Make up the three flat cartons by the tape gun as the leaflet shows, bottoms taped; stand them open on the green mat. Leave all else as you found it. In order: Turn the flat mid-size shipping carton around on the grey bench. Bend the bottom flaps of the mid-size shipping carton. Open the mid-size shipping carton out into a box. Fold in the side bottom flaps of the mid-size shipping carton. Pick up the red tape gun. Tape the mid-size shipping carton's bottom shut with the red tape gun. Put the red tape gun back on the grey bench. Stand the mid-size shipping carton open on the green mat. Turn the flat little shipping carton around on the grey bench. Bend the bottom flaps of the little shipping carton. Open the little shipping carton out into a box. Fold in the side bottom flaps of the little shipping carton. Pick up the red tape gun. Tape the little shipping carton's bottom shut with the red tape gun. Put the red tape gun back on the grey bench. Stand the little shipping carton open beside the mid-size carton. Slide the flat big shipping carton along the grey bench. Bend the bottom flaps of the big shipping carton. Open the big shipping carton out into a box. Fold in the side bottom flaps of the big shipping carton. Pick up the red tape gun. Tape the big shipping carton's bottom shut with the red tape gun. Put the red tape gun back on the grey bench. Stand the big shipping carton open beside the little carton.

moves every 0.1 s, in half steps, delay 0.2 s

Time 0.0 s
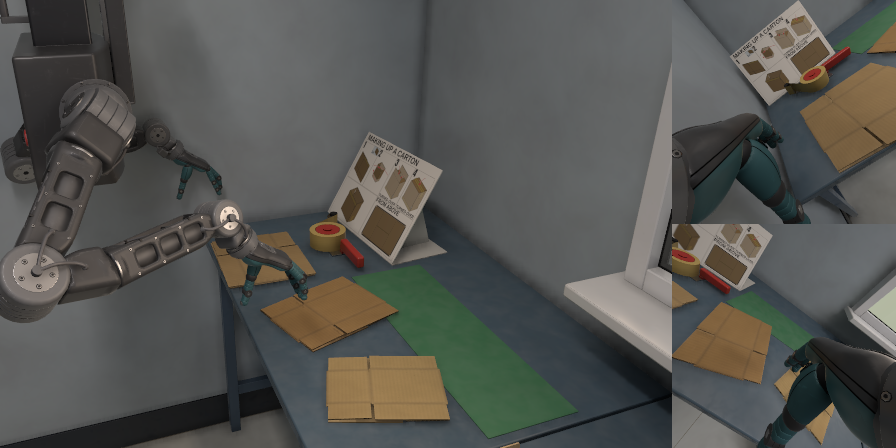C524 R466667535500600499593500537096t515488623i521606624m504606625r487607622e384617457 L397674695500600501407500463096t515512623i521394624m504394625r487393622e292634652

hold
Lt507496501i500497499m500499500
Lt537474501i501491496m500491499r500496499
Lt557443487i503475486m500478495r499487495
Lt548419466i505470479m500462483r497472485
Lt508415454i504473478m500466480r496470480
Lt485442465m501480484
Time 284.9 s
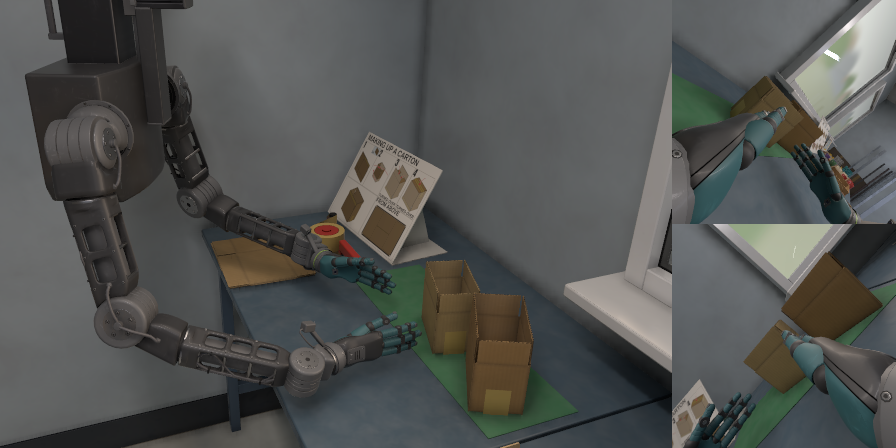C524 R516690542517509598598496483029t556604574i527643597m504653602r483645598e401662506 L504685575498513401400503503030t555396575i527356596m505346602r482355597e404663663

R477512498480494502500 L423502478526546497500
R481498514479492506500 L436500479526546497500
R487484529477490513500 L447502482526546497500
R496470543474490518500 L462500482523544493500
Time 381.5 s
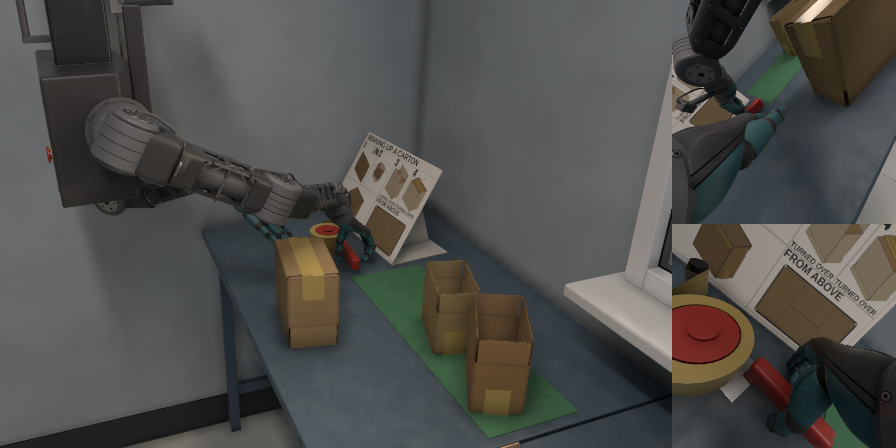C524 R509706655488599493585513551066t515513624i516606622m504583625r488581621e465624564 L445688636488599501401488505028t556396574i527356597m505349605r482355597e345662665

R504498499503500493500i502485500
R504498501505500493500i502494500e508496491
R504498501505500493500
R504496499503500493500
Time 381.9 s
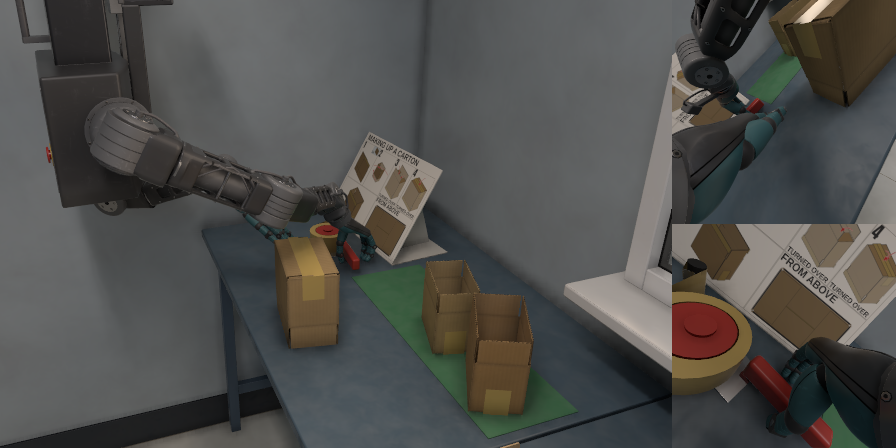C524 R510706654495600496586507551055t515512624i520583625m504582625r488581621e466624561 L445688636488599501401488505028t556396574i527356597m505349605r482355597e345662665

R502494500503500494500i500501500
R502492500503500496500
R502484498
R500470500
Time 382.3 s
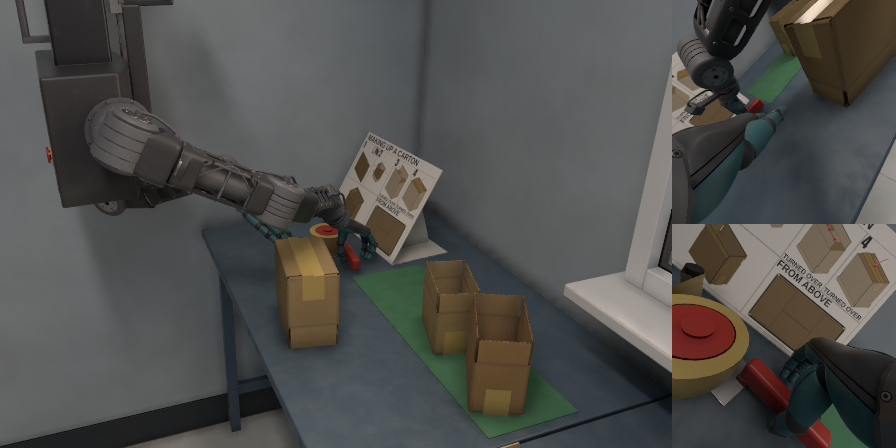C524 R511705655500600499586501551054t515512624i521581625m504582625r488581621e467624559 L445688636488599501401488505028t556396574i527356597m505349605r482355597e345662665

R500456500
R500448500
R500440500
R498432502
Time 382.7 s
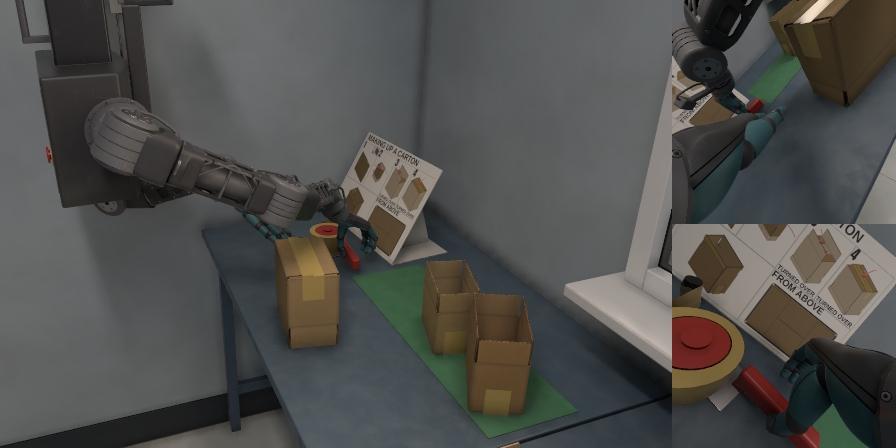C524 R511699655500600500586500551055t515512624i521581625m504582625r488581621e469622557 L445688636488599501401488505028t556396574i527356597m505349605r482355597e345662665

R498446500e518474491
R500474500
hold
hold
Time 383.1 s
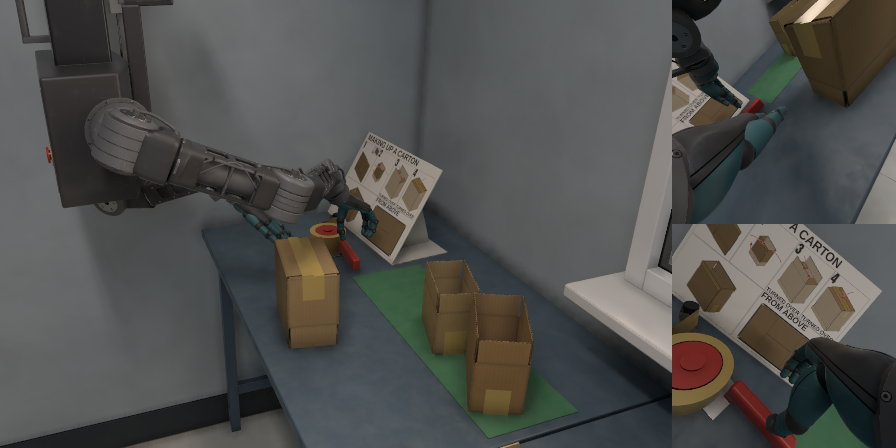C524 R511686655501600500586499551055t515512624i521582625m504582625r488581621e473617554 L445688636488599501401488505028t556396574i527356597m505349605r482355597e345663665

hold
hold
R500500500
R498500498
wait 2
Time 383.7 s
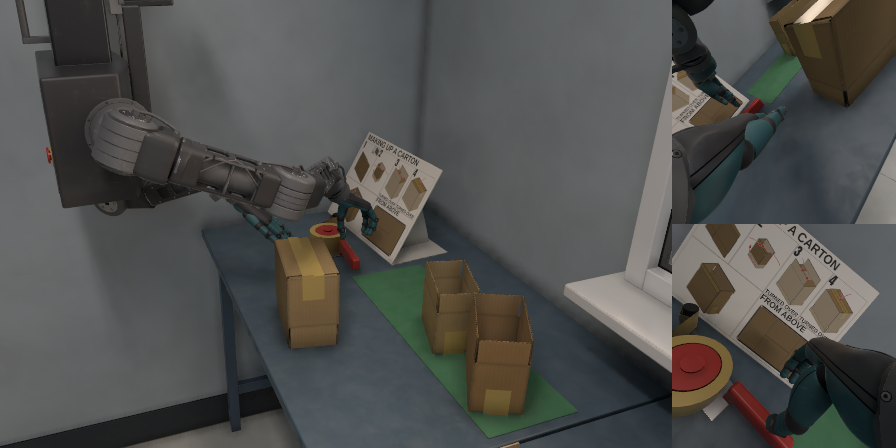C524 R511686654500600500586500551055t515512624i521582625m504582625r488581621e474617554 L445688636488599501401488505028t556396574i527356597m505349605r482355597e345663665

hold
R498500481506518511500 L518486510487484506500
R497500461514536523500 L537474521473470511500
R503496452517544528500 L548466524467462514500e559504479
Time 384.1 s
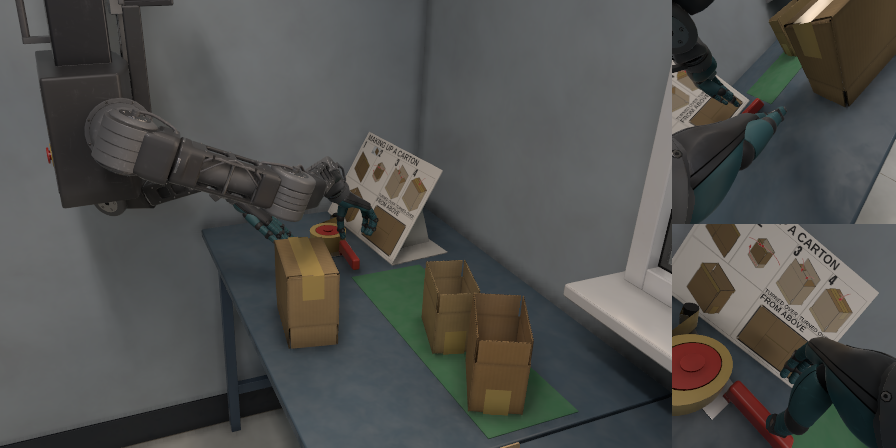C524 R511686654500600500587500550055t515512624i521582625m504582625r488581621e474617553 L445688636487599500401487504028t556396574i527356597m505349605r482355597e345663665

R503492456517542530500 L548466526466462516500e562496506
R501484462518540532500 L548466528468462516500e564490527
R503476464517538536500 L547464530468462516500e561488522
R509466465517534538500 L550462526466460516500e559486520
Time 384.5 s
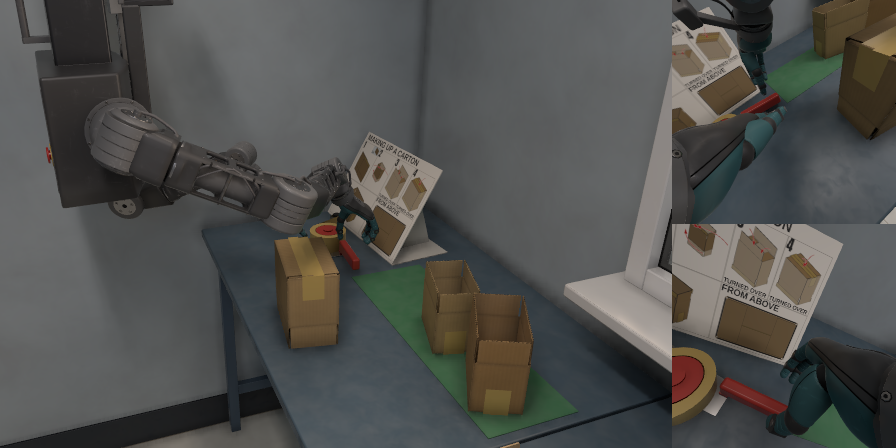C524 R511684645481597515596515522055t515512624i521582625m504582625r488581621e474619545 L454681640481594472405475481028t556396574i527356597m505349605r482355597e356663663

R512458470517530540500 L552462526466460516500e556480527
R516446479514528543500 L551460528468460516500e554476535
R519434485514524545500 L551458530468460516500e550474534
R525428489511522547500 L551458530468460516500e548476524
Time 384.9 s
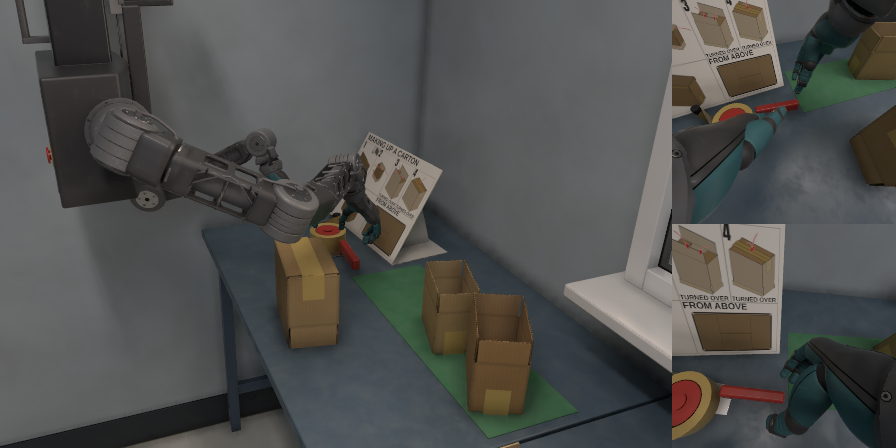C524 R512676639461586534591541502055t515512624i521582625m504582625r488581621e475620536 L465673645482581445417457463028t556396574i527356597m505349605r482355597e369660668

R527424489509520547500 L551456528468460516500e546474523
R527418495507518546500 L550456528468460516500e543470531
R527416497507516546500 L549454532468460516500e540470526
R527418497506516544500 L546454534468460516500e536470523
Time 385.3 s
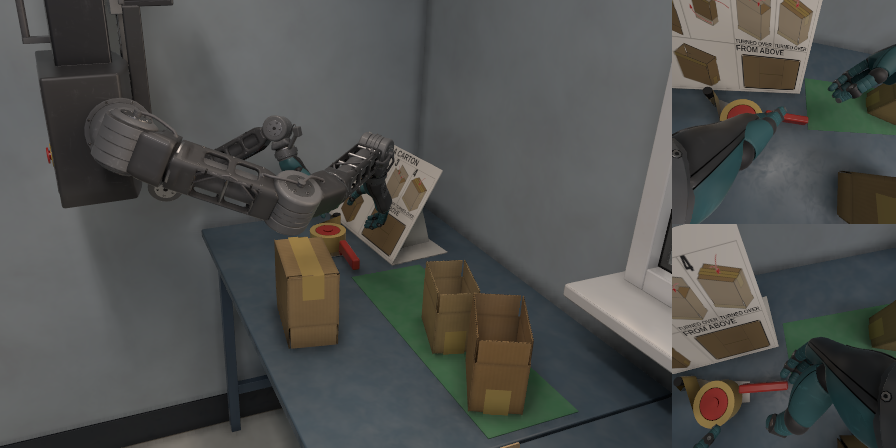C524 R516660637442565548572569493055t515512624i521582625m504582625r488581621e477616537 L477663650493564423436438454028t556396574i527356597m505349605r482355597e379655674

R528424493504516542500 L543452531468460518500e533474517
R528432491505518538500 L540454534468460518500e530476512
R525438489506518534500 L538454534468460518500e526476515
R522448484506520530500 L534454535468460518500e524478513
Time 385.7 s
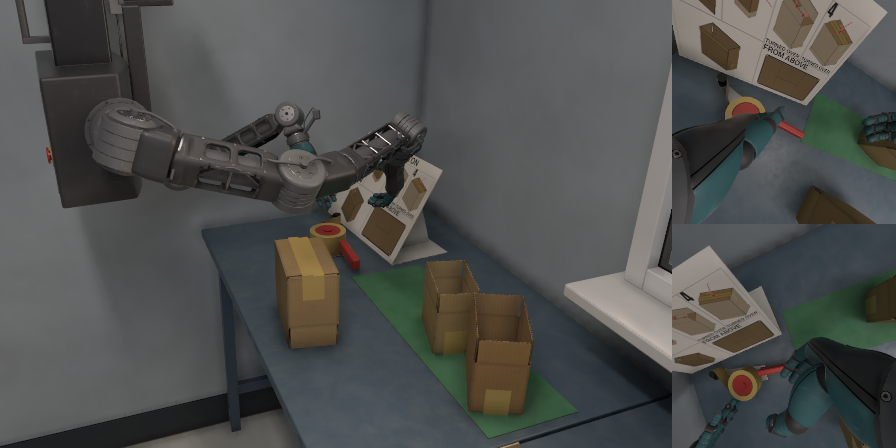C524 R522642636431542558545589489055t515512624i521582625m504582625r488581621e479608545 L487652656511544411459420455028t556396574i527356597m505349605r482355597e387648679

R520456480507522526500 L530454536468462518500e524482505
R519466475508522522500 L528454536468462518500e516480511
R520474473511524518500 L528454534468460518500e513480515
R516482472511524516500 L525454538468460518500
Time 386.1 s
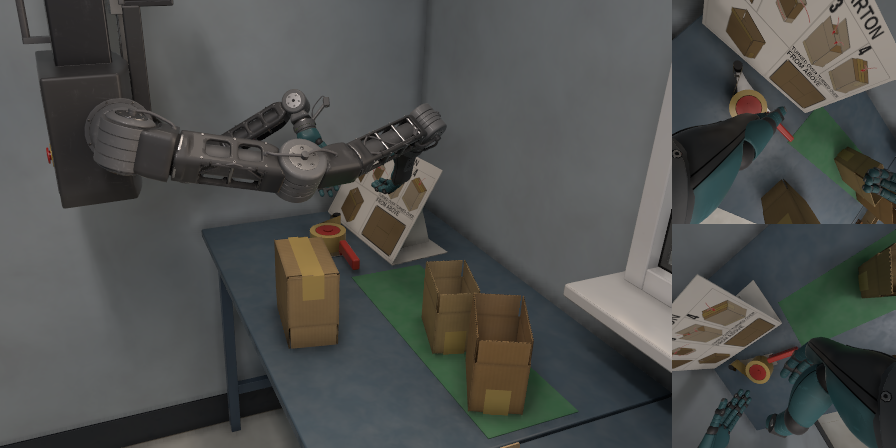C524 R526631633434524571523597488055t515512624i521582625m504582625r488581621e480603547 L495641664533525409482407468028t556396574i527356597m505349605r482355597e393644681

R512488472511522514500 L522458535470464517500
R508492479509514508500 L514474521482478511500
L505492507
hold
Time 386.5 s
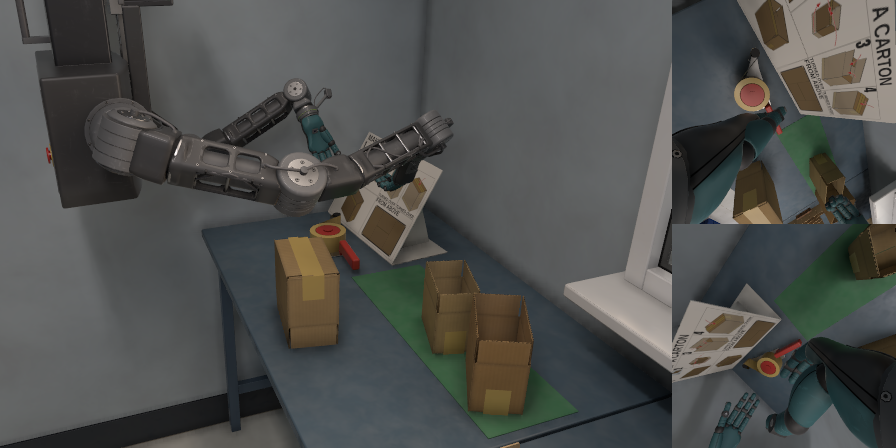C524 R530627628444512582511599493055t515512624i521582625m504582625r488581621e480607538 L501631671554511417501401487028t556396574i527356597m505349605r482355597e396640683

L500500500500500500500
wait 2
L498500498
hold
L498500498
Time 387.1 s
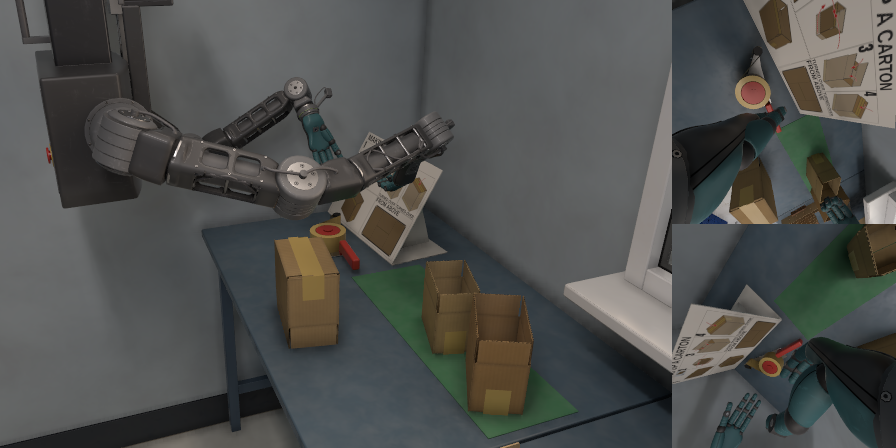C524 R530627627445511583511599494055t515512624i521582625m504582625r488581621e480608536 L501631672555511417502401488028t556396574i527356597m505349605r482355597e397640682

hold
hold
B499500499
B492500492
B480501479
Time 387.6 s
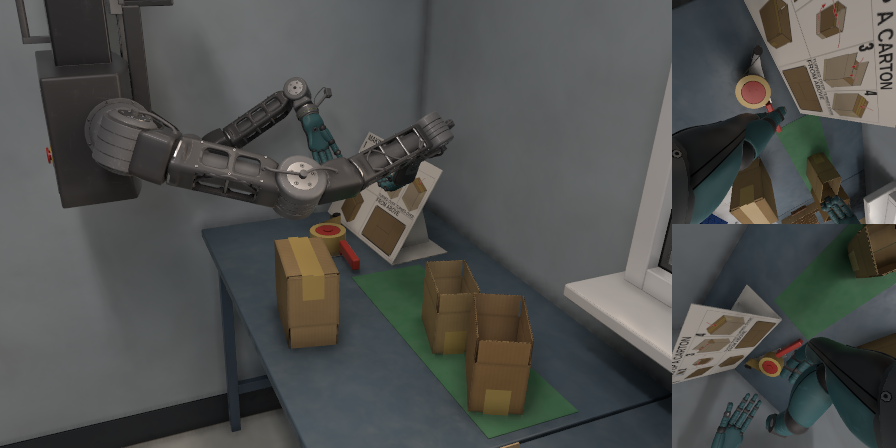C524 R530627627445511583511599494055t515512624i521582625m504582625r488581621e480608536 L501631671555511417502401488028t556396574i527356597m505349605r482355597e396640682

B465502464
B453501451
B444500442
B439498438
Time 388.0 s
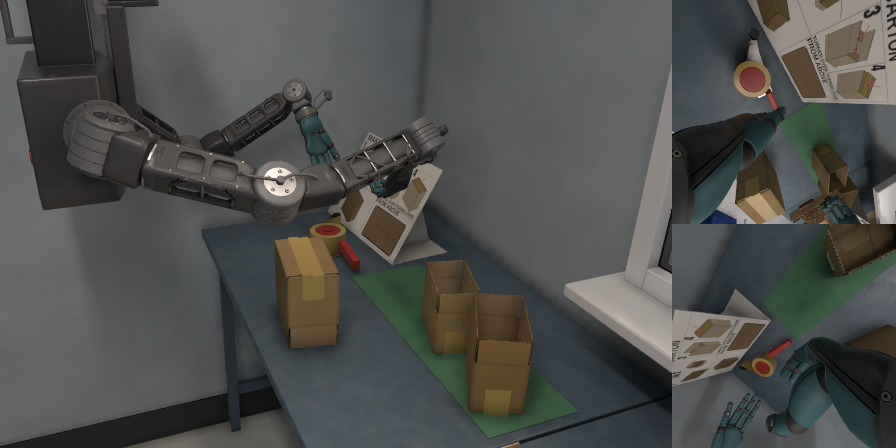C524 R524626612451511587510599493055t515512624i521582625m504582625r488581621e470608527 L498631658549511413501401488028t556396574i527356597m505349605r482355597e395640678

B439494437
B443492440
B451491448
B462491459
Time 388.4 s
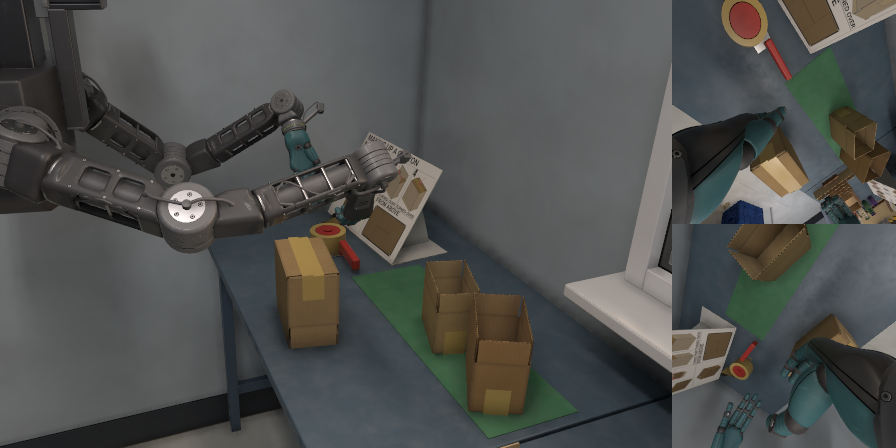C524 R503627571468511594509599491055t515512624i521582625m504582625r488581621e436608499 L485631621532511406499401488028t556396574i527356597m505349605r482355597e388640661

B475493473
B489497487
hold
hold
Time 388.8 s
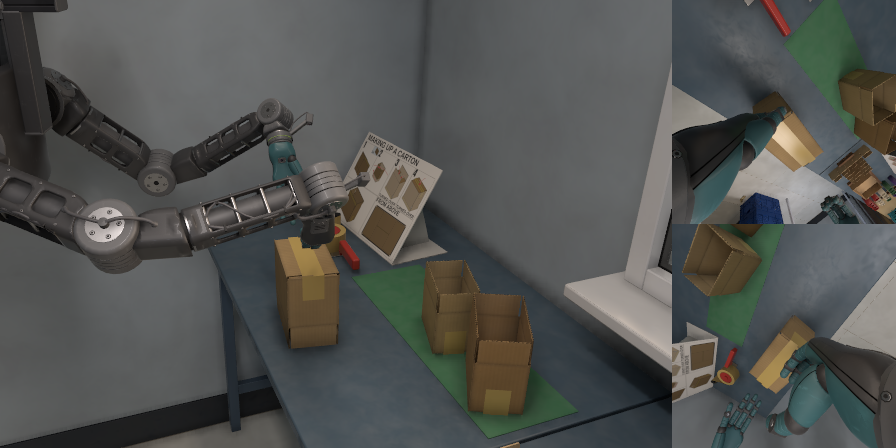C524 R487627547478511597508599490055t515512624i521582625m504582625r488581621e409608481 L476632599522511403498401489028t556396574i527356597m505349605r482355597e383640647

hold
hold
hold
hold
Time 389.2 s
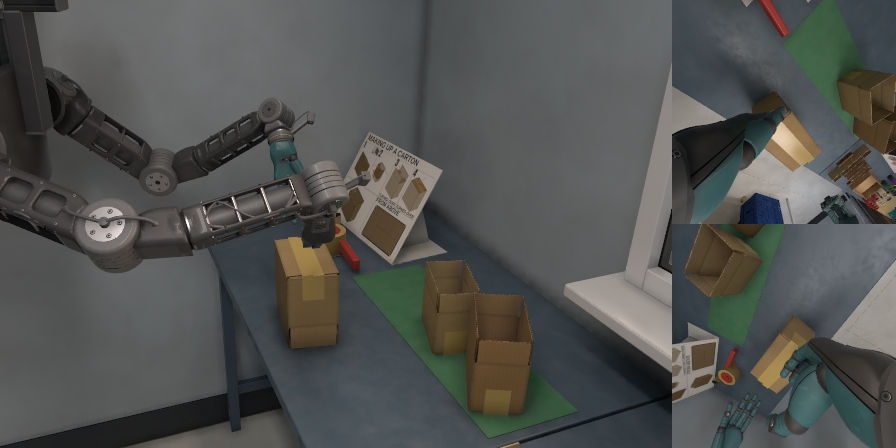C524 R488626547478511597508599491055t515512624i521582625m504582625r488581621e409608481 L477631599522511403497401488028t556396574i527356597m505349605r482355597e383640647

hold
hold
Rt503502501i500503500
Rt525514500i501512500m500509502r500504501
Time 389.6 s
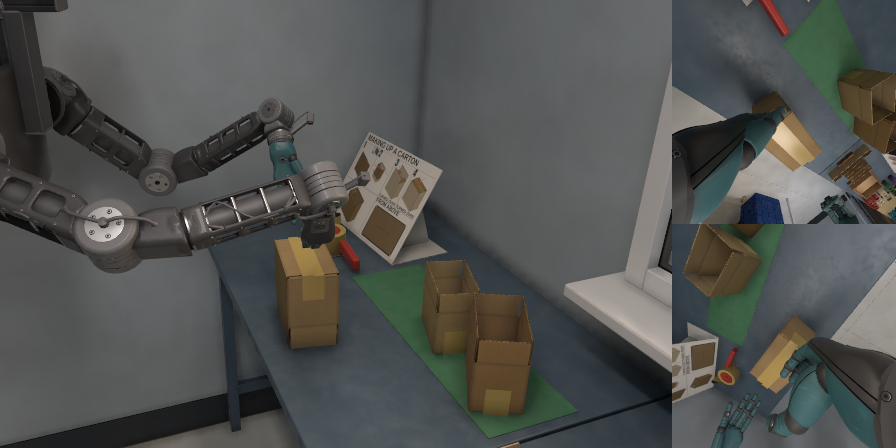C524 R488627547478511597508599491055t515512624i521582625m504582625r488581621e409608481 L476631599522511403497401488028t556396574i527356597m505349605r482355597e383640647

Rt548537489i503541489m500529501r499516500
Rt549558471i505550478m501550492r497539494
Rt523567457i504538479m501553480r496551481
Rt490558460i502518486r496541478
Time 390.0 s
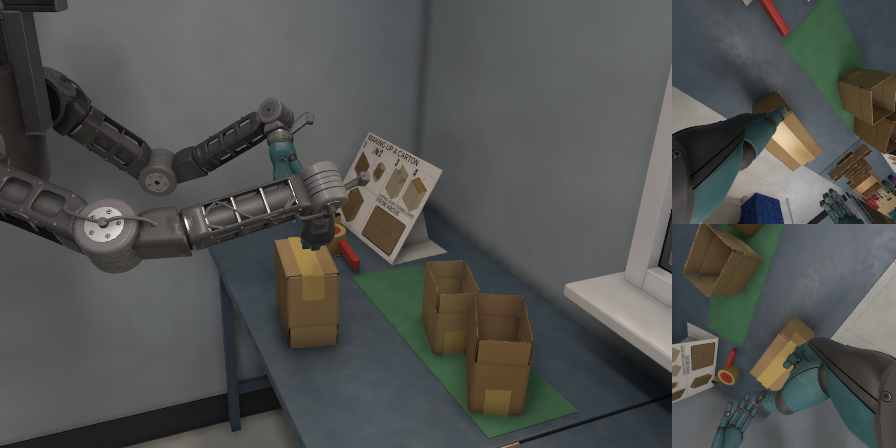C524 R488627547478511597508599491056t555536620i523611620m503603628r487594622e409608481 L476631599522511403497401488028t556396574i527356597m505349605r482355597e383640647

Rt483534476i501509492
Rt488512492i501506493m500509491r499508492
Rt494503500r500503496
R500518502i500502497 L500514500e495502509
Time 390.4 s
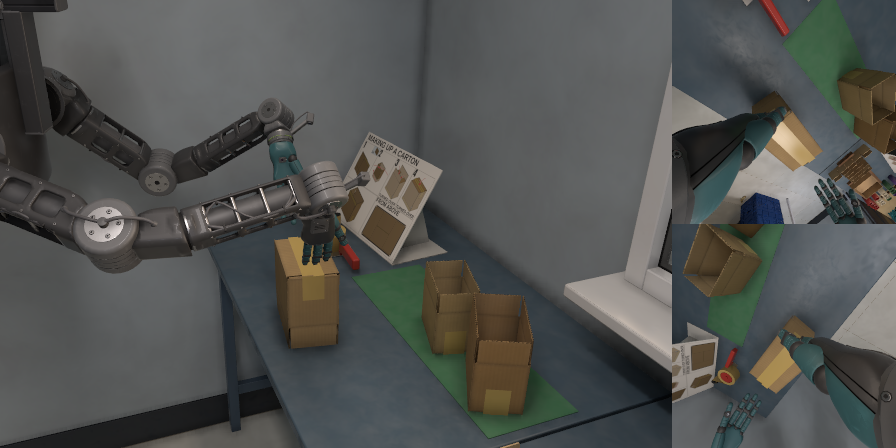C524 R488627547478511597508599491027t559603574i526642600m504648608r482642600e409608481 L476631599522511403497401488028t556396574i527356597m505349605r482355597e383640647

R501554504i500502497 L502546498e485508521
R499584506 L500572498e478516516
R499594504 L500580500e476520504
R502586510498500500500 L505574491502500502500
